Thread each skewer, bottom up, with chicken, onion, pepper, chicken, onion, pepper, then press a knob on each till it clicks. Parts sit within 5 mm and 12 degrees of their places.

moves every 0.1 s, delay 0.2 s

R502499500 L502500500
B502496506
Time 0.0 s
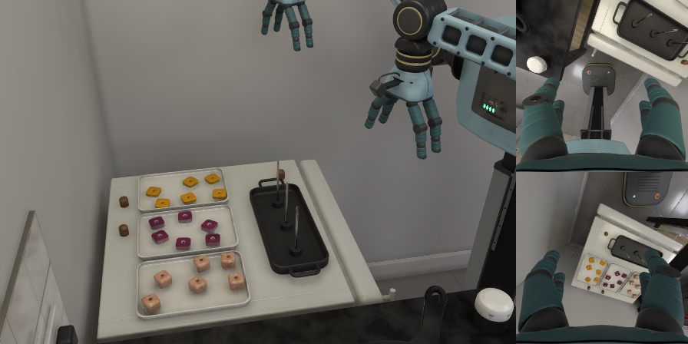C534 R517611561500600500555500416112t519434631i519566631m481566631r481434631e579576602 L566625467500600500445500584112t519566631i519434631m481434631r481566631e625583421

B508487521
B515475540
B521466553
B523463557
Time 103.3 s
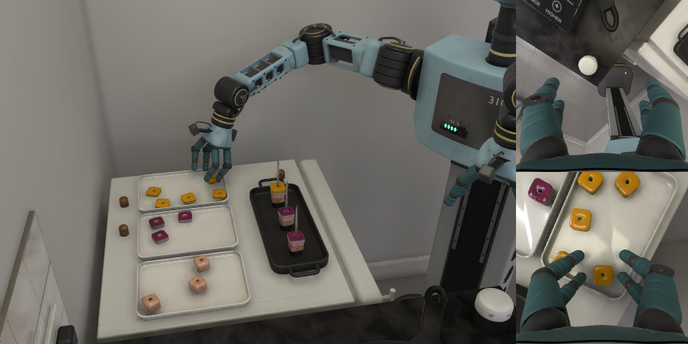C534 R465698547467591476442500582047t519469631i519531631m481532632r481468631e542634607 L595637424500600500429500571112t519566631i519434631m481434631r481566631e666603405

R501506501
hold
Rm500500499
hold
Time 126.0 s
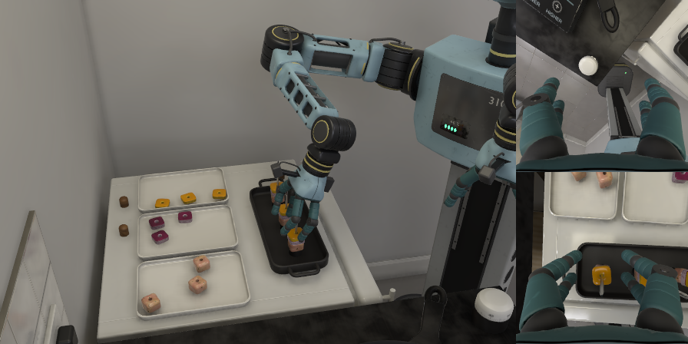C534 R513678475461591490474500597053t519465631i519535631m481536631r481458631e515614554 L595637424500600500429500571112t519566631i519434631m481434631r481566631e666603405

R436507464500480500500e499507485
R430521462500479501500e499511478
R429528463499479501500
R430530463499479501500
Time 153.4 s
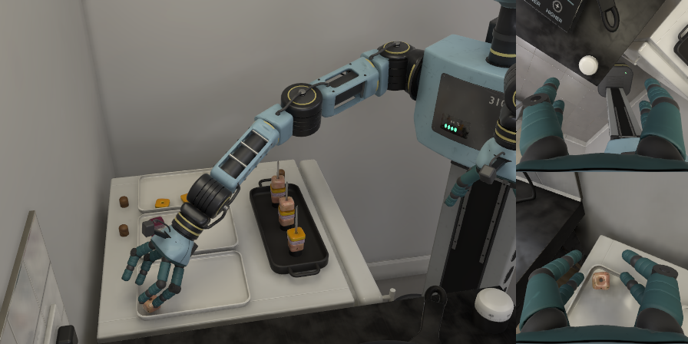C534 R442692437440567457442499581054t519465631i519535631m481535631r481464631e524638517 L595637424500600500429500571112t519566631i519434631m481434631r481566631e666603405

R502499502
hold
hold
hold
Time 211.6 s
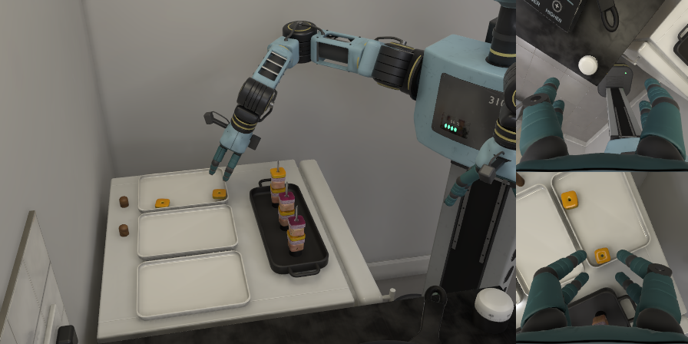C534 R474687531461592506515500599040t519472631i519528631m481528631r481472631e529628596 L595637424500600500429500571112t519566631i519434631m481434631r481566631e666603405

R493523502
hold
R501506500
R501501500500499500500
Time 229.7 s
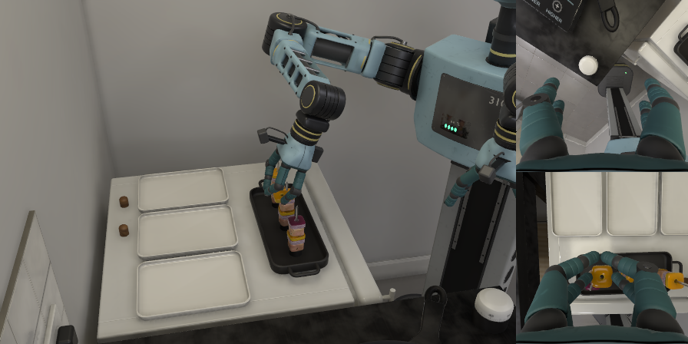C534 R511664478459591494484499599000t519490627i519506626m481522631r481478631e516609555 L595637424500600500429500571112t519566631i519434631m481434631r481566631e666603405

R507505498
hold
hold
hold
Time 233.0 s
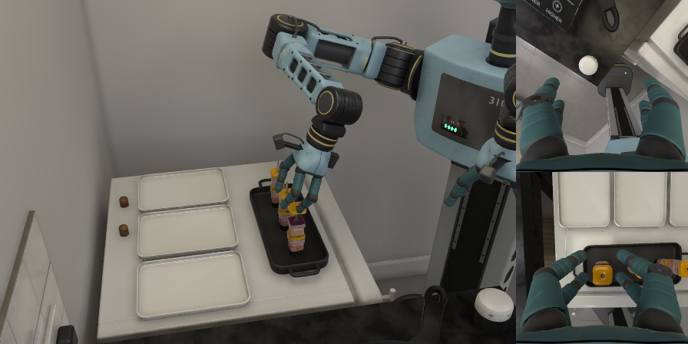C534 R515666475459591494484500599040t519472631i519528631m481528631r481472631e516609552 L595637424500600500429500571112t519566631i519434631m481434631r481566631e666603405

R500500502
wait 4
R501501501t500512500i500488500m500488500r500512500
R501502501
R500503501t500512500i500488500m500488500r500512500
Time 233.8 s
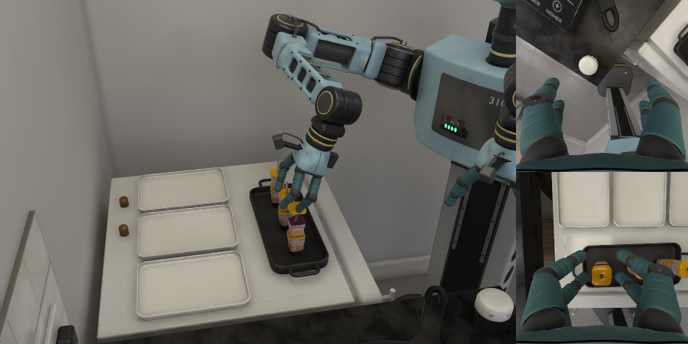C534 R515666476459591494484500599039t519472631i519527631m481528631r481472631e516609553 L595637424500600500429500571112t519566631i519434631m481434631r481566631e666603405

R500505500t500503499i500496499m500495499r500504499
R500512500t500506498i500491497m500490497r500509497
R501519500t500501499i500498499m500497499r500502499
R501526501t500504499i500494498m500494498r500506498
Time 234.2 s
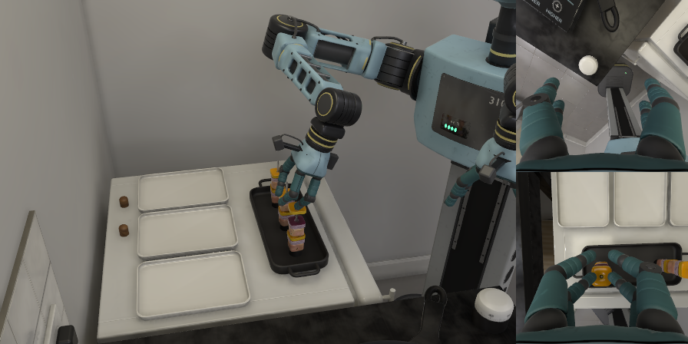C534 R515668476459591494484500599014t519485631i519515631m481515631r481485631e516610552 L595637424500600500429500571112t519566631i519434631m481434631r481566631e666603405

R501529501t500505498i500492497m500492497r500508497
R501524502t500506498i500491497m500491497r500509497
hold
Rt500503500i500496499
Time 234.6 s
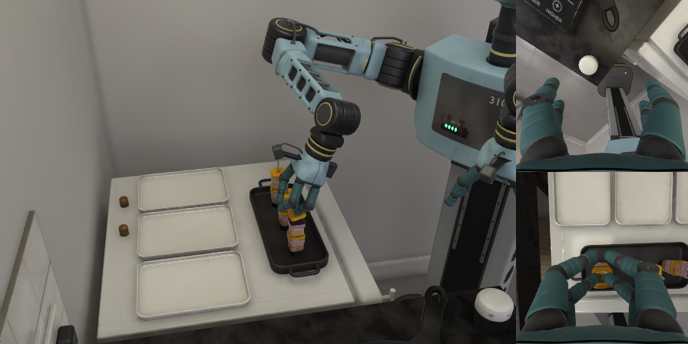C534 R514674476459591494484500599001t519490629i519508628m481508628r481491628e515613552 L595637424500600500429500571112t519566631i519434631m481434631r481566631e666603405

Rt500495503i500508504m500506503r500494504
Rm500508504r500493504
Rm500509505r500492505
R501505501t500492500i500509501m500515504r500485504
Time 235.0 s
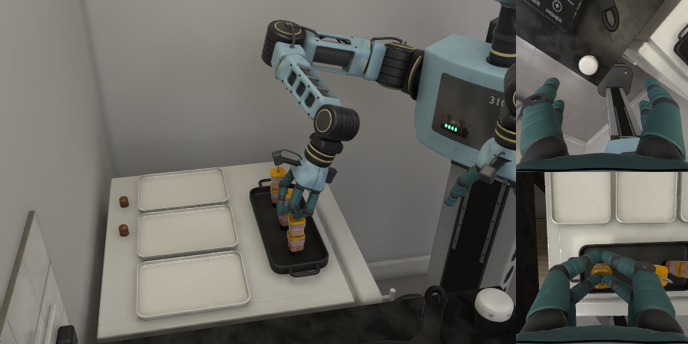C534 R515676476459591493484500599003t519490630i519508629m481508628r481491628e515613552 L595637424500600500429500571112t519566631i519434631m481434631r481566631e666603405

R501502501t500484500i500517500m500528503r500473503
R500497501i500515500m500531502r500469503e501495499
R500486501m500529501r500470502
R498470502m500507500r500492500
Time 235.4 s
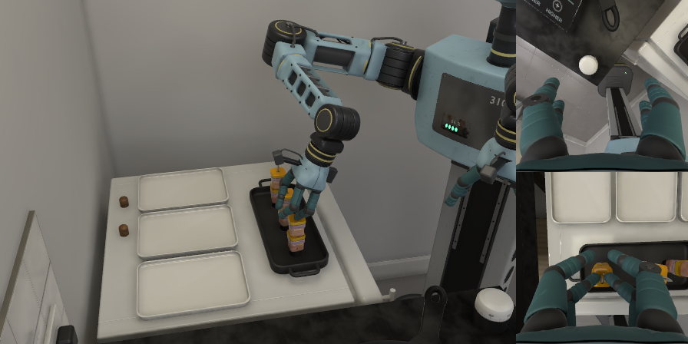C534 R515676476460591494484500599029t519477631i519522631m481521631r481480631e515613552 L595637424500600500429500571112t519566631i519434631m481434631r481566631e666603405

R494453512m500494499r500505499
R487443524m500490500r500510499
R476451543
R468467559m500496500
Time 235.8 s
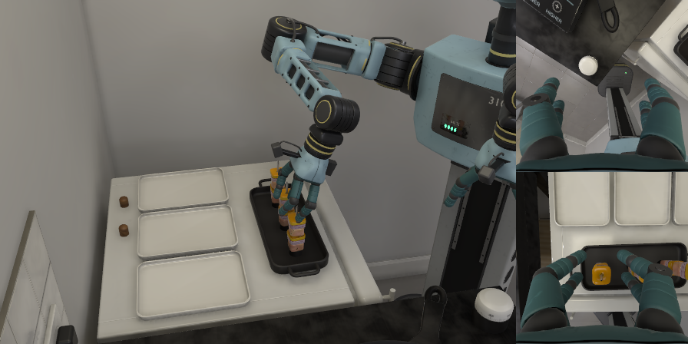C534 R514667477459591493484500599041t519471631i519529631m481534631r481466632e516609556 L595637423500600500429500571112t519566631i519434631m481434631r481566631e666603405

R468483574
R473493583
R483500588501503500500
R493505589501508500500
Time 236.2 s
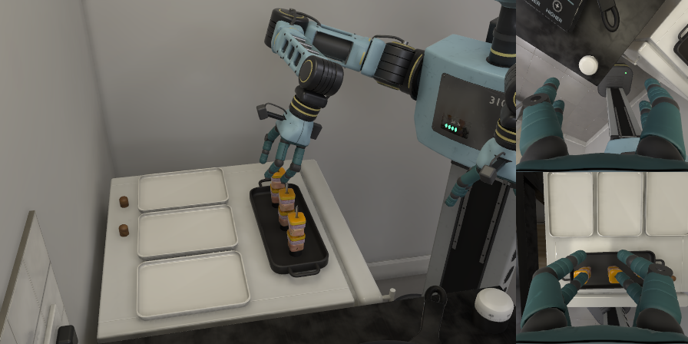C534 R505656495460591493484501599041t519471631i519529631m481529631r481471631e520614578 L595637424500600500429500571112t519566631i519434631m481434631r481566631e666603405

R503515586501520499500
R508525580501532498500
R512535570501541497500e534533535
R512541560501545497500e529527526
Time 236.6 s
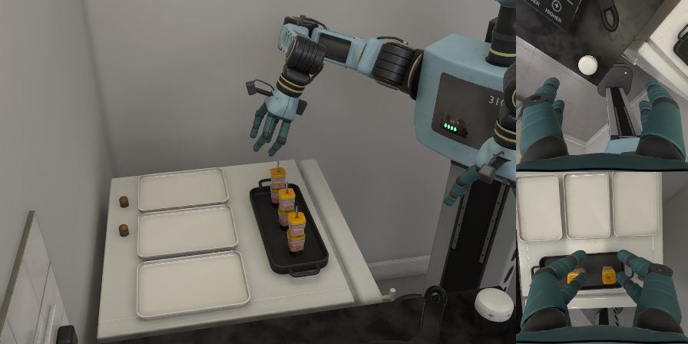C534 R502658522459591496494501600041t519471631i519529631m481529631r481471631e532628599 L595637424500600500429500571112t519566631i519434631m481434631r481566631e666603405

R513545551500547497500e525523519
R513548546500547497500e523513517
R514551543499547497500e523506517
R514552541499544498500e522499515
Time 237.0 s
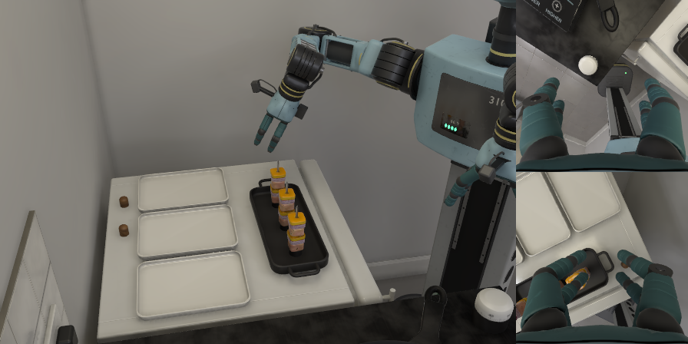C534 R506671541465593514540501592041t519471631i519529631m481529631r481471631e541636607 L595637424500600500429500571112t519566631i519434631m481434631r481566631e666603405

R513550535499537498500e519496513
R511544527500529499500
R507533517500518499500
R504522509
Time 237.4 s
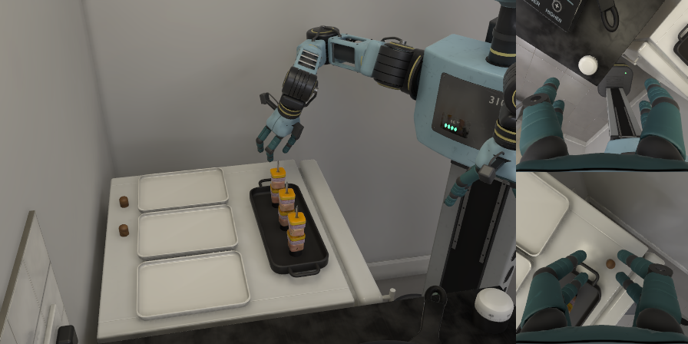C534 R510687553477594526576501564041t519471631i519529631m481529631r481471631e548635611 L595637424500600500429500571112t519566631i519434631m481434631r481566631e666603405

R502512503
hold
hold
hold
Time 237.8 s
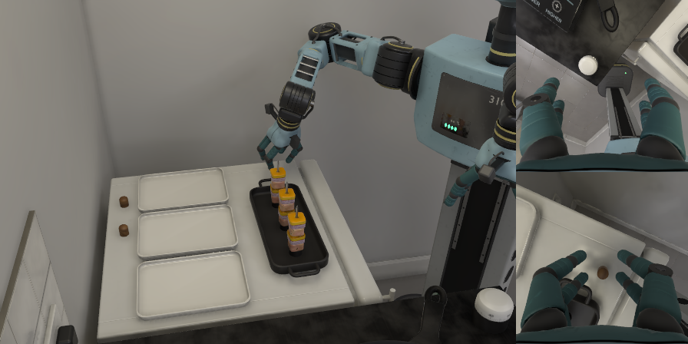C534 R511694556481594529583500555041t519471631i519529631m481529631r481471631e548635612 L595637424500600500429500571112t519566631i519434631m481434631r481566631e666603405

hold
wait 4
R503507499500501500500t500512500i500488500m500488500r500512500
R504514499
R504518499t500511500i500489500m500489500r500511500
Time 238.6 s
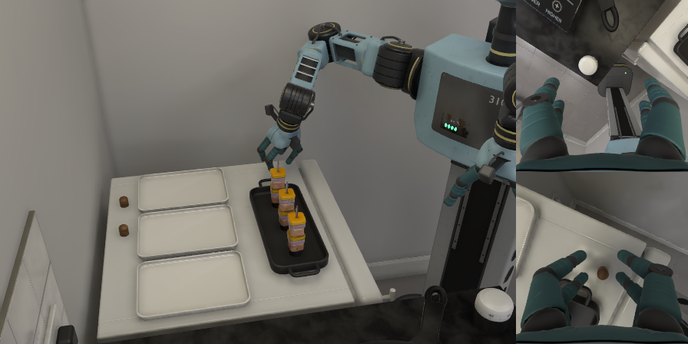C534 R512695556481594529583500555036t519474631i519527631m481526631r481473631e548635612 L595637424500600500429500571112t519566631i519434631m481434631r481566631e666603405

R503516500t500503499i500494498m500494498r500506498
R502511500t500502500i500497500m500497500r500503500
R501507500t500503499i500496499m500495499r500504499
Rt500506498i500492497m500490497r500509497
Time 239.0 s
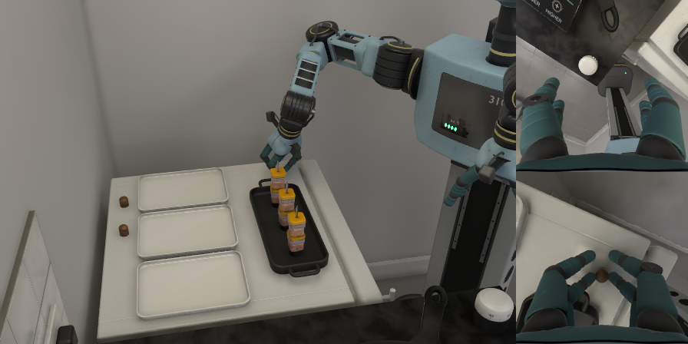C534 R512700556481594529584500554016t519484631i519516630m481517631r481483630e547634611 L595637424500600500429500571112t519566631i519434631m481434631r481566631e666603405

Rt500506498i500491497m500489496r500511497
Rt500498501i500502501m500499500r500502500
hold
Rr500502500
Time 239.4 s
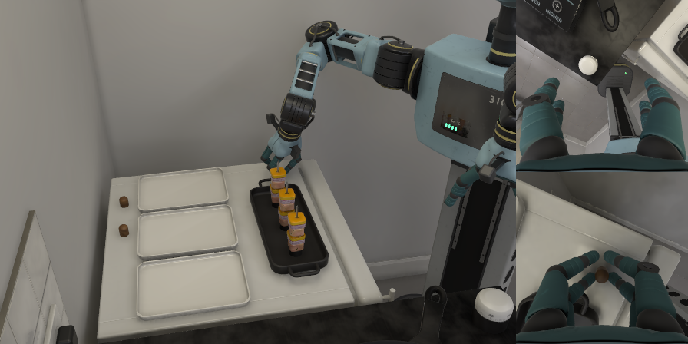C534 R512701556481594529584500554004t519489629i519509629m481516631r481483631e547634611 L595637424500600500429500571112t519566631i519434631m481434631r481566631e666603405

Rr500503500
R501498500
R500490499m500497499
R496478496500498500500r500504499
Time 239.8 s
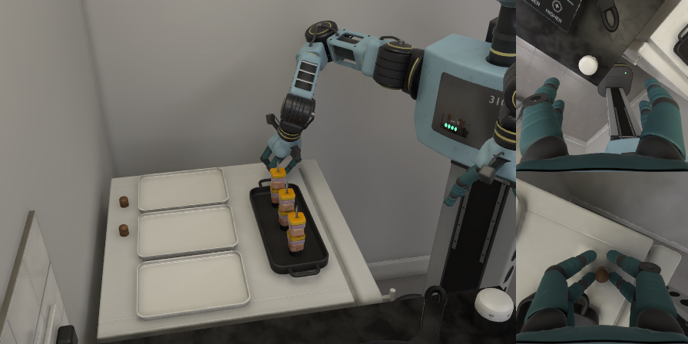C534 R512701556481594529584500554013t519485631i519514631m481517632r481483632e547634611 L595637424500600500429500571112t519566631i519434631m481434631r481566631e666603405

R487464486500492500500m500496499
R477452475500486500500r500505499
R469446464500480500500
R466443456500475500500m500495499
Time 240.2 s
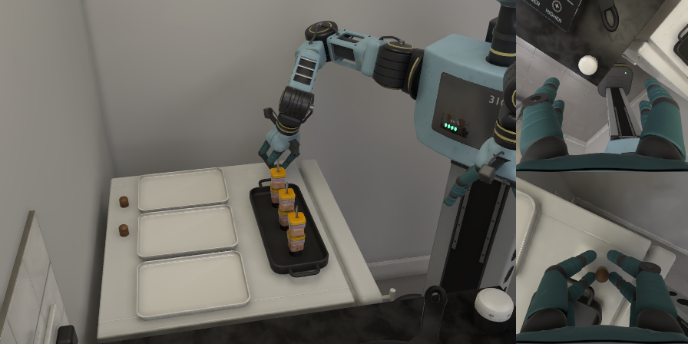C534 R509692552480594527580500560014t519485631i519515631m481517632r481483632e544633609 L595637424500600500429500571112t519566631i519434631m481434631r481566631e666603405

R471440451500471501500
R482438449500469501500r500505498
R501441449500469501500m500494498
R518448451500472501500r500506498
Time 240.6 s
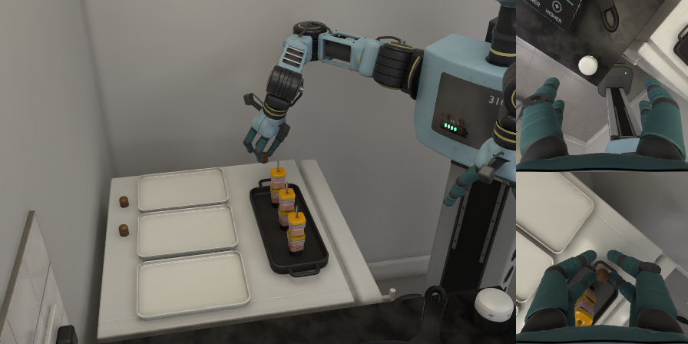C534 R499674538473594521560500580014t519485631i519515631m481517632r481483632e533629601 L594637424500600500429500571112t519566631i519434631m481434631r481566631e666603405

R528467459500478500500
R530487470500484500500m500493498r500506498
R522502482
R513508491m500493497
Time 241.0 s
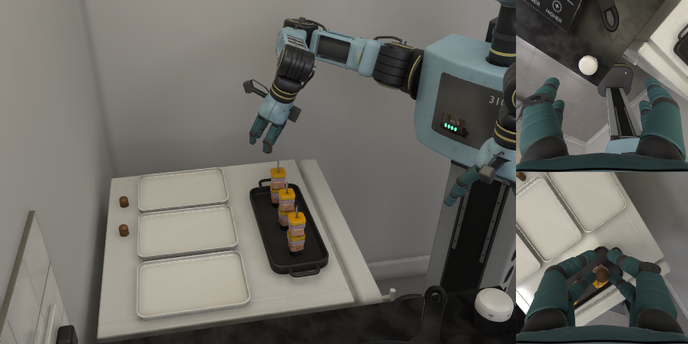C534 R504662524468594513538500593014t519485631i519515631m481517632r481484632e526624592 L595637424500600500429500571112t519566631i519434631m481434631r481566631e666603405

R506507497r500507497
Rm500493497
Rm500493497
Rm500492497
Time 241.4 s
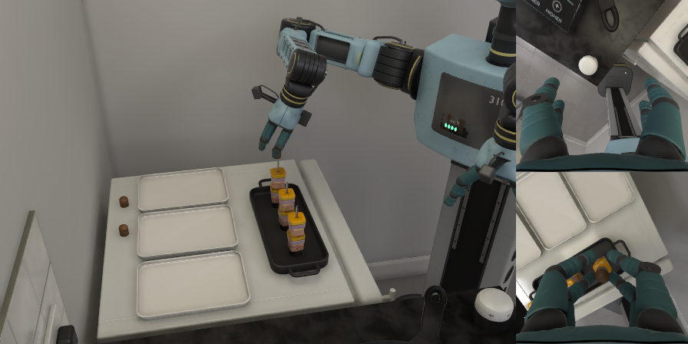C534 R507664522468594512534500594014t519485631i519515631m481517631r481484631e525624591 L595637424500600500429500571112t519566631i519434631m481434631r481566631e666603405

hold
Rr500508497
hold
R502502500
R504504499m500491497
R504508499m500491498r500509498
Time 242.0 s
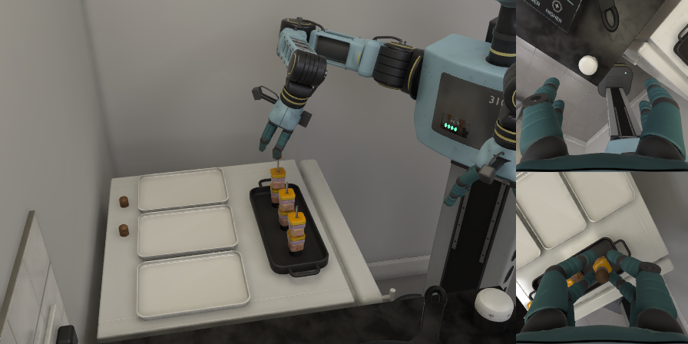C534 R507664522468594512534500594014t519485631i519515631m481516631r481484631e526624591 L595637424500600500429500571112t519566631i519434631m481434631r481566631e666603405

R503511499
R502514500
R501514500r500509497
R501510501m500490497
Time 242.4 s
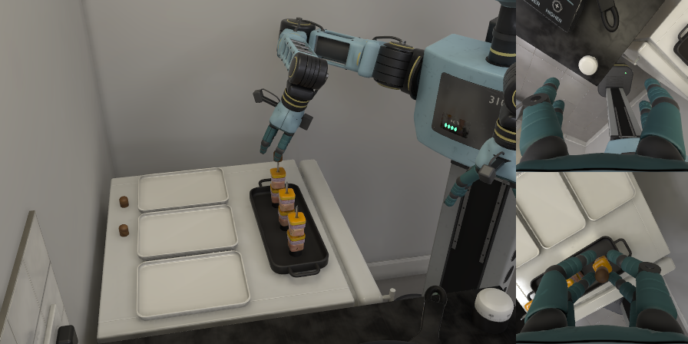C534 R508667521468594512534500594014t519485631i519515631m481516632r481484632e525624591 L595637424500600500429500571112t519566631i519434631m481434631r481566631e666603405

hold
Rr500510496
R501501500m500490496
hold
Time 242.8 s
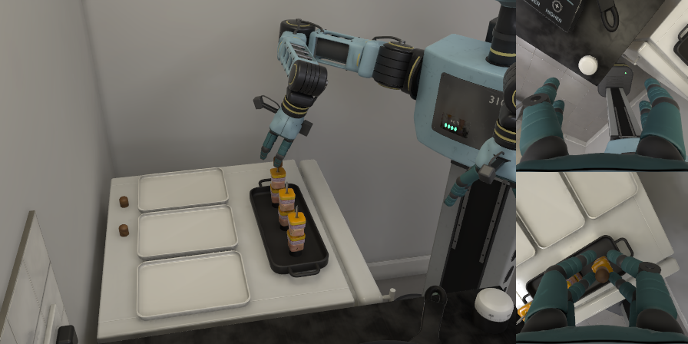C534 R508670521468594512534500594014t519485631i519515631m481516632r481484632e526625591 L595637424500600500429500571112t519566631i519434631m481434631r481566631e666603405

Rm500489496
Rt500493500i500507500m500495497r500503497
R501499500t500490500i500510500m500501497r500498497
R501498500m500502497r500497498
Rm500503498r500496499
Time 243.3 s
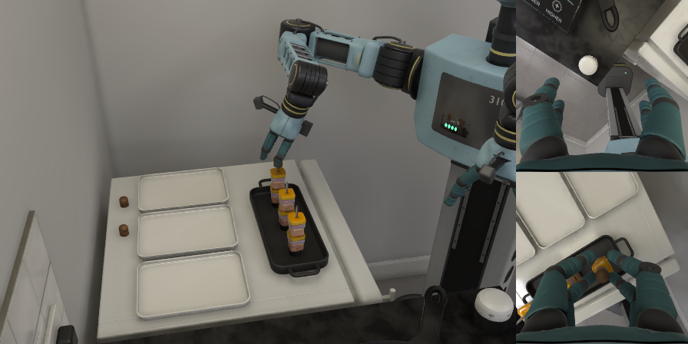C534 R508670521468594512534500594020t519481631i519518631m481517631r481483630e526625591 L595637424500600500429500571112t519566631i519434631m481434631r481566631e666603405

Rm500504500r500495501
Rm500506502r500494502
hold
R501499501
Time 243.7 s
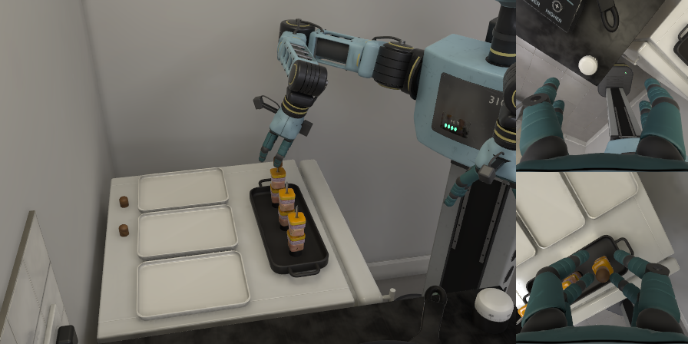C534 R508669521468594512534500594033t519475631i519524631m481520629r481479629e526625591 L595637424500600500429500571112t519566631i519434631m481434631r481566631e666603405

Rm500502501
R501498501
R501494500
R501488500
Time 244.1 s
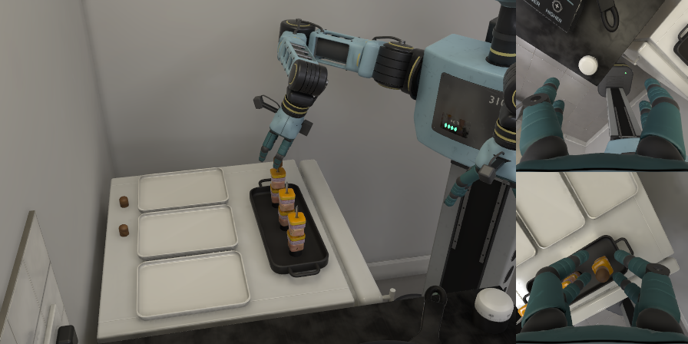C534 R508669521468594512534500594033t519475631i519525631m481525631r481476631e526625591 L595637424500600500429500571112t519566631i519434631m481434631r481566631e666603405

R501484499
R500482498
R497486492
R493492486
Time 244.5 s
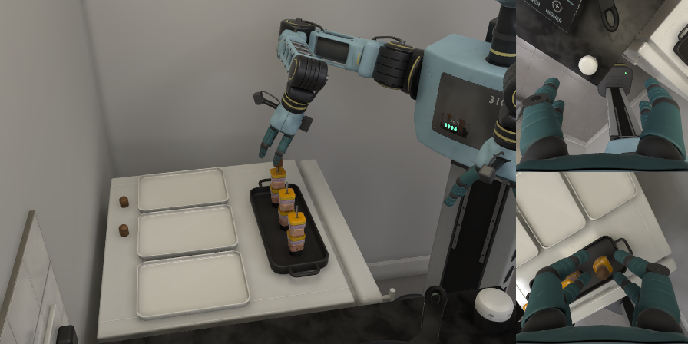C534 R508665521468594512534500594033t519475631i519525631m481525631r481476631e525624591 L595637424500600500429500571112t519566631i519434631m481434631r481566631e666603405

R493498485
R494502487
R497505492
R498507497
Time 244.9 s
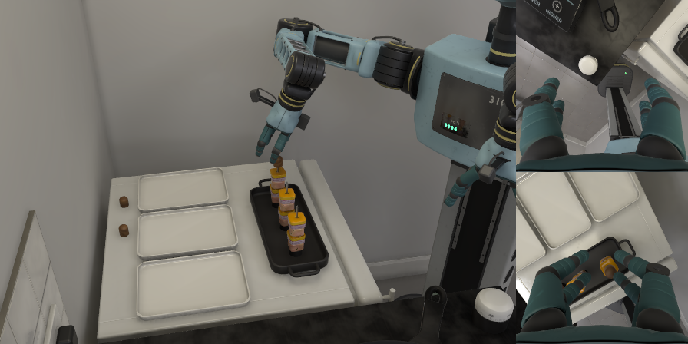C534 R505664517468594512534500594033t519475631i519525631m481525631r481476631e523622586 L595637424500600500429500571112t519566631i519434631m481434631r481566631e666603405

R500508500
R500509501
R500510500
R499511500
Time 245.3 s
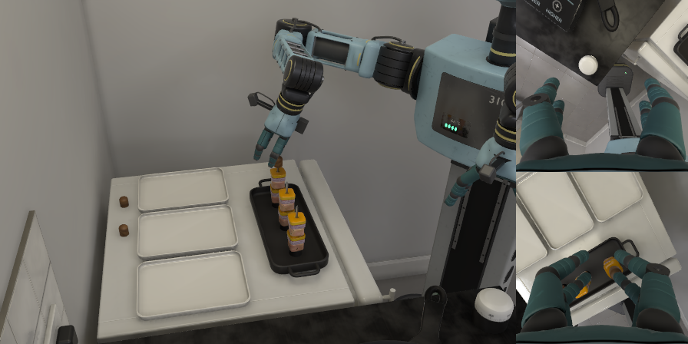C534 R505665516468594512534500594033t519475631i519525631m481525630r481476631e522622586 L595637424500600500429500571112t519566631i519434631m481434631r481566631e666603405

hold
Rm500501502
Rm500501503
hold
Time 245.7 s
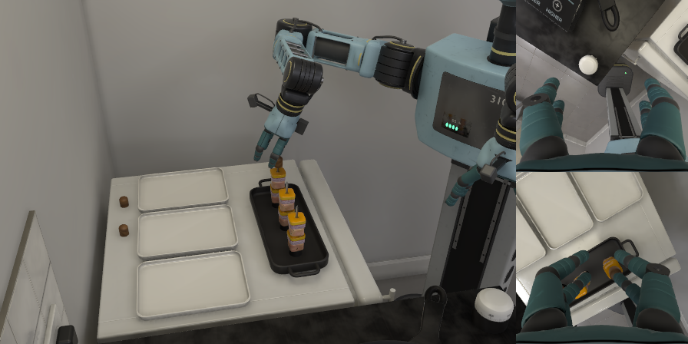C534 R505666516468594513534499594033t519475631i519525631m481525629r481476631e522622585 L595637424500600500429500571112t519566631i519434631m481434631r481566631e666603405

Rm500501504
hold
R500508500t500496500i500504500m500505504r500496500
R499502500m500506504
R498495501
R493486502498500502500t500499500m500507503
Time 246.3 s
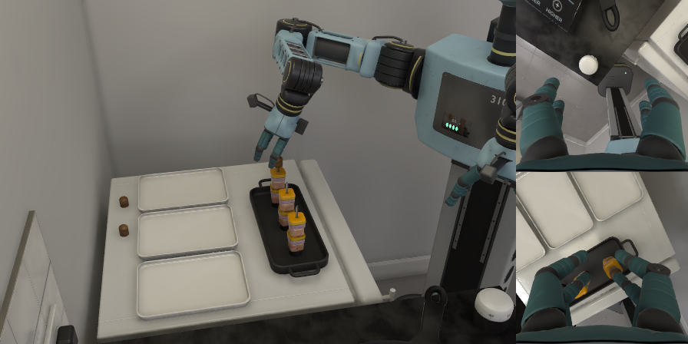C534 R505665516469594513534498594039t519472631i519527631m481525631r481473631e522622585 L595637424500600500429500571112t519566631i519434631m481434631r481566631e666603405

R484480503498499503500
R465479505499497504500m500502499
R446485505501495505500m500498498
R430496506502493507500
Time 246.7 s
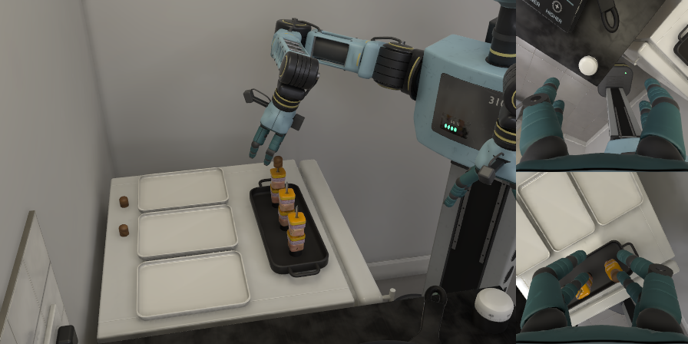C534 R500661516467594511533500594041t519471631i519528631m481531633r481472631e522622586 L595637424500600500429500571112t519566631i519434631m481434631r481566631e666603405

R421507506502491508500
R419517507502490510500
R419523508502489511500
R421527508502488512500e497503493
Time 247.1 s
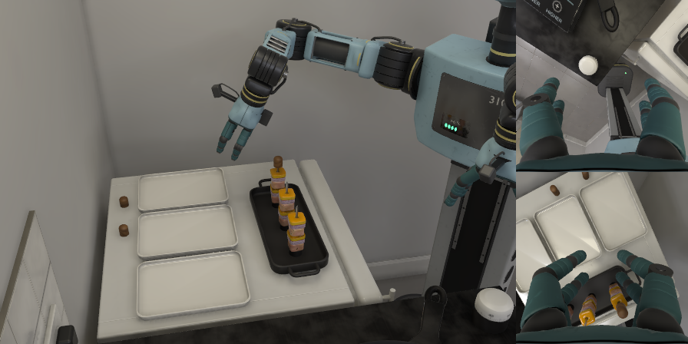C534 R477661518461591510525500597041t519471631i519528631m481529631r481472631e522623585 L595637424500600500429500571112t519566631i519434631m481434631r481566631e666603405

R422530507502488512500
R422531507501488513500
R422532507501488513500
R422532508500488512500
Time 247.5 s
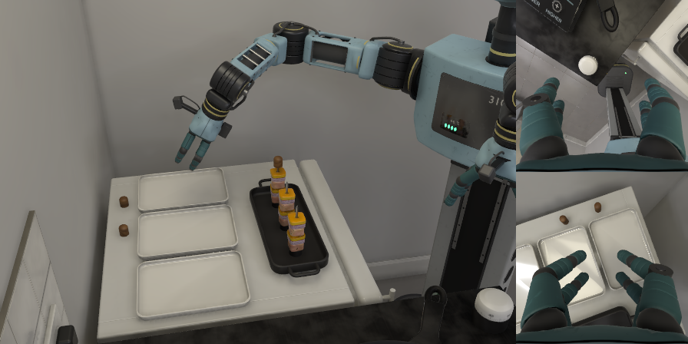C534 R452670520450586507513500599041t519471631i519528631m481529631r481472631e520624582 L595637424500600500429500571112t519566631i519434631m481434631r481566631e666603405

R423532508500489512500
R425532507500490511500
R429533507500491510500
R442532506500493508500
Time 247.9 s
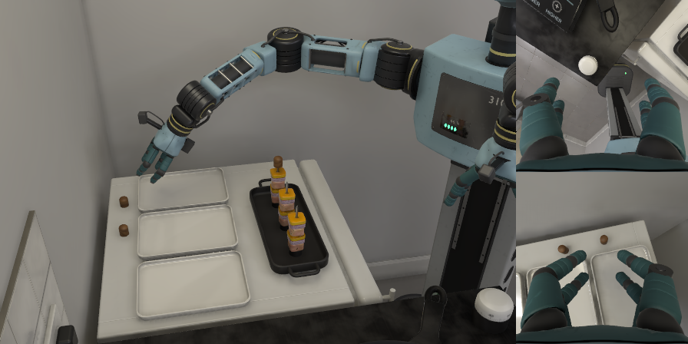C534 R428681523441580501502500600041t519471631i519528631m481529631r481472631e517626574 L595637424500600500429500571112t519566631i519434631m481434631r481566631e666603405

R458530504500495507500
R476524503
R489518501
R497510501499499502500
